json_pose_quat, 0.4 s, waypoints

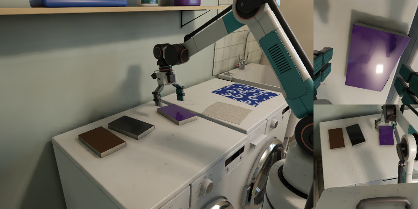R 666 -44 61, -24 4 -97, -18 -98 0, 120. Camera -45 719 495, 67 -63 -39, -69 -72 -1
{"arm": {"position": [0.666, -0.044, 0.061], "rotation": [0.012, -0.989, 0.090, 0.120], "gripper": 0.120}}

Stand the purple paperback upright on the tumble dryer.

{"arm": {"position": [0.679, -0.065, 0.033], "rotation": [0.011, -0.989, 0.091, 0.120]}}
